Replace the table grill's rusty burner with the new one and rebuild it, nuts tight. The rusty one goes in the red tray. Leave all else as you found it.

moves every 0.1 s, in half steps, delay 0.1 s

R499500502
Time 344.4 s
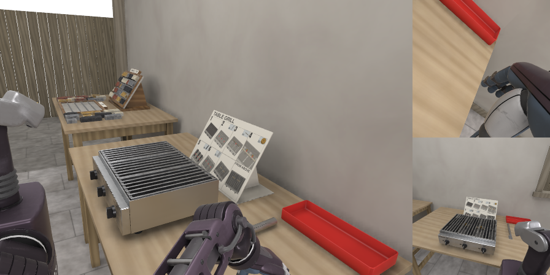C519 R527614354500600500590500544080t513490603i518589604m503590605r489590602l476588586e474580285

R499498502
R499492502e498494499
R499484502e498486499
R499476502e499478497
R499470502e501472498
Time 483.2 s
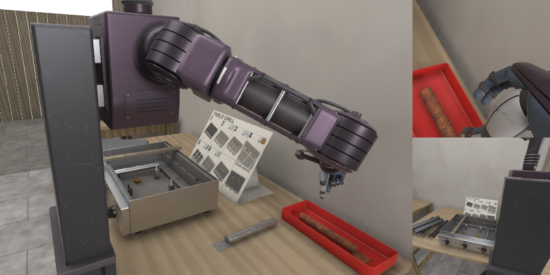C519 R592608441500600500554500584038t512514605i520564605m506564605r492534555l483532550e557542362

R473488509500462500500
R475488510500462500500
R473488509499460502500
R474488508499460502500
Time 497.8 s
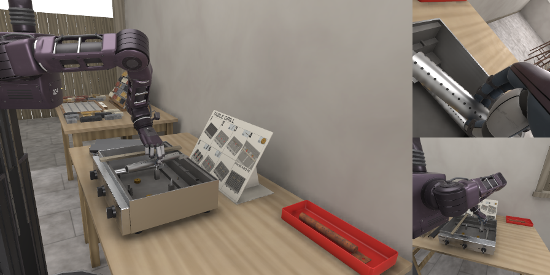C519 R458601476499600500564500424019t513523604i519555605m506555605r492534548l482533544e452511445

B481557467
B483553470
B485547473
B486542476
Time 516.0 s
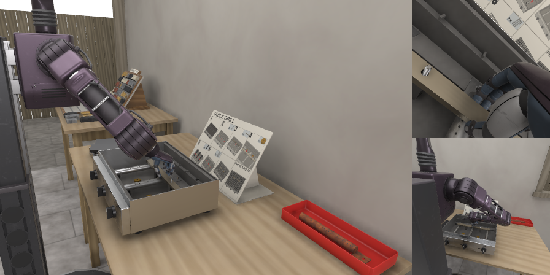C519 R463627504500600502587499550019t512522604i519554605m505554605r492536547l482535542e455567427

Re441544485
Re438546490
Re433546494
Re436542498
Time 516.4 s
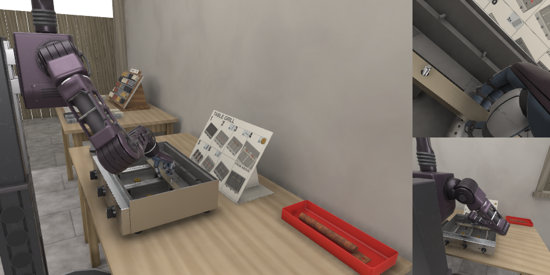C519 R463627504500600502587499550018t512522604i519554605m505554605r492536547l482535542e443577424

hold
Re481510500
R499500502
R499500502502500501500t503521493m500489495
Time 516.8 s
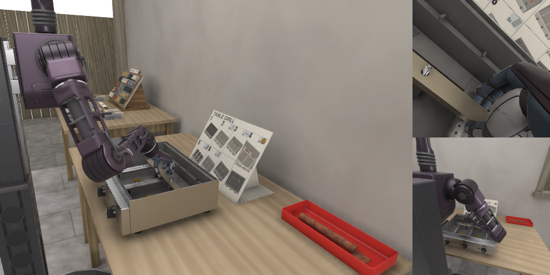C519 R463627504500600502587499550019t512522604i519554605m505554605r492536547l482535542e434582424

hold
R499502502500500500500t503518495i499491497m500491496
Rt501508498i500496499m499496498
Rt500499500i500501500m499501500
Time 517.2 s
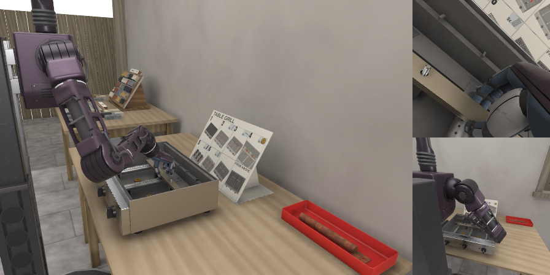C519 R463627504500600503587499550019t512522604i520554605m505554605r492536547l482535542e434582424

Rt500497500i500503500m500503500
Rt500495500i499504500m500504500
Rt500490500i500509499m500509499r500498502l500499503
Rt501490500i500508500m500508500r500498503
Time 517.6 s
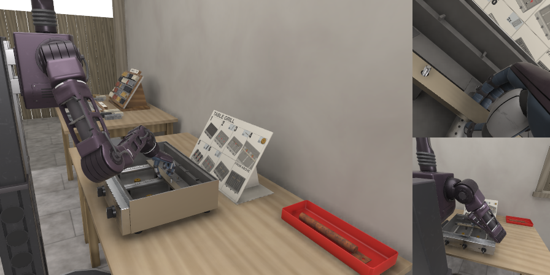C519 R463627504500600503587499550025t512520604i519557605m505558605r492536547l482535543e434582424

Rt501491500m500505500r500498505l501498505
R499500502i500501500m501500500l500499502
R499472502498494499500t501497501
R499438502498488499500t501503501i500499500m500499500r500500504l500500503
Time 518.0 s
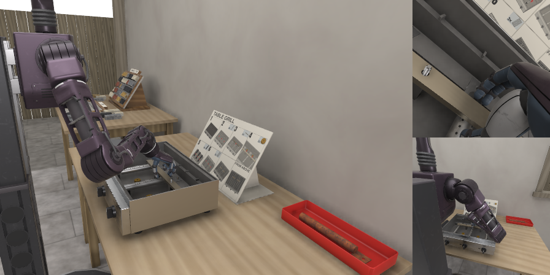C519 R463627504500600502586499550040t513511604i520564605m505564605r492534552l482533547e434582424

R498432496498478499500t501514499i500495500m500496499r500500502l501500502
R495446492496468500500t500503500i500499500m499500500r500500502l501500503
R494468487497464501500t499501500m500501500r500500501
R493484484500462500500i500502500
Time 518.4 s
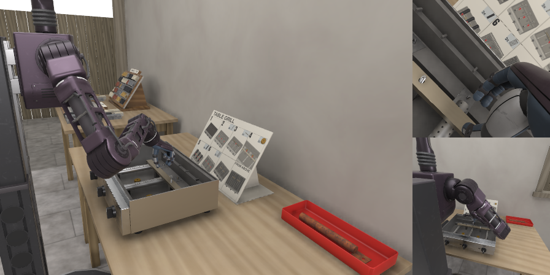C519 R462615503500600500576500565031t513518604i520561605m505562605r492534555l482533550e440577421

R493494481500462500500
R491498480500462500500
R490500478500462500500
R490500478500462500500
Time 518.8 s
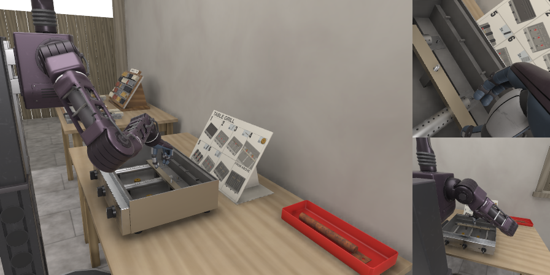C519 R461614499500600500556500583035t512516605i520563605m505563605r492534555l482533550e444569413

R490500478500462500500
R490500478499462502500
R490500478499462502500
R490500478500462500500
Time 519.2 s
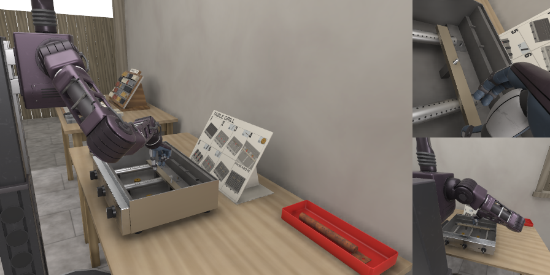C519 R459614494500600500532500595035t512516605i520563605m505564605r492534555l482533550e447560407

R490500478500462500500
R490500478500462500500
R490500478501462503500
R490500478499464502500
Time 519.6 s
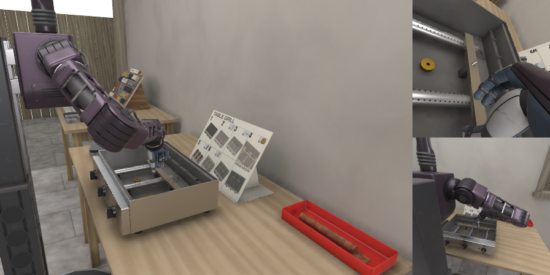C519 R457614489500600500505500600035t512516605i520563605m505564605r492534555l482533550e449552403

R492500479500464500500
R490500478500462500500
R490498478500462500500
R490500478500462500500
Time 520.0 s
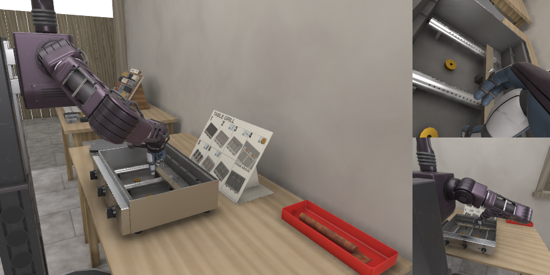C519 R455614484500600500478500598035t512516605i520563605m505564605r492534555l482533550e451546402

R491502480500462500500
R490504482500462500500
R491524485500468500500
R494550487500478500500
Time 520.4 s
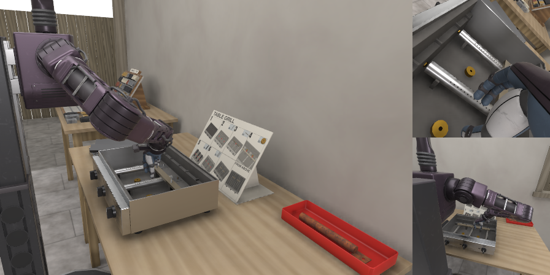C519 R454615479500600501454500589035t512516605i520563605m505564605r492534555l482533550e452545401

R495544492500488500500
R497520498
R497504501
hold
